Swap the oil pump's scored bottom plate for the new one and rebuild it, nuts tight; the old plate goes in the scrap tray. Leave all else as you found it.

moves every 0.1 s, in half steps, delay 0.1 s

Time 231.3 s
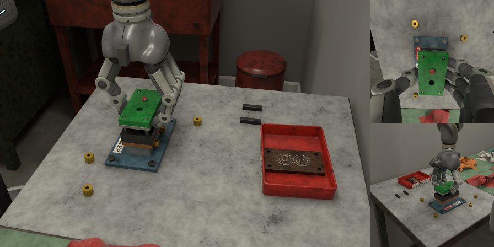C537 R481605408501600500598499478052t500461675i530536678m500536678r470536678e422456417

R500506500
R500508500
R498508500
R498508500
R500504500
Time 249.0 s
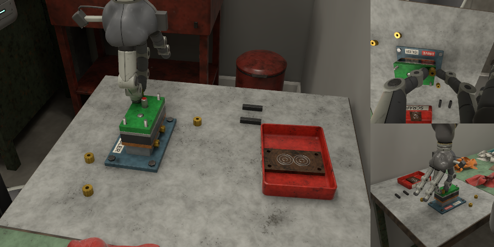C537 R478601420500600500512500599015t500480676i530625657m500518678r470623658e416455410

R500500500500556500500t500510496i500493506m500486494r500495504
R500500500500596500500t500511495i500493506m500484493r500491507
R500500500500608500500i500492506r500492507
R500498500500610500500t500511496i500492506m500484494r500492506
R500498500500610500500i500492506r500492505
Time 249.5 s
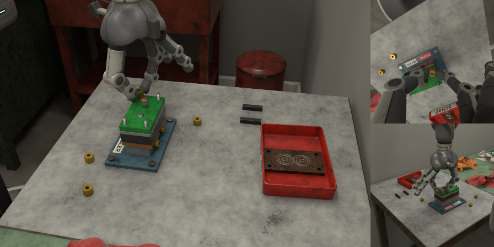C537 R478601420500600500580500560011t500482675i530614665m500516677r470614666e418454417

R500498500500608500500i500492505r500492505
R500498500500608500500i500492505r500492505
R500498500500608500500i500492505r500492505
R500498500500610500500i500492505r500493504
R500498500500596500500t500507497i500496502m500489496r500498501
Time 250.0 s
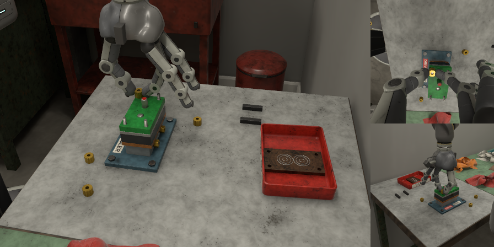C537 R478601420500600500595500469011t500481676i530604672m500516677r470602673e419453423

R500498500500552500500t500502499i500503498m500497499r500503498
R500496500500500500500t500499500i500506497m500501500r500505497
R500494500500444500500t500498500i500505497m500502500
R500494500500404500500t500497500m500503500
R500496500500390500500
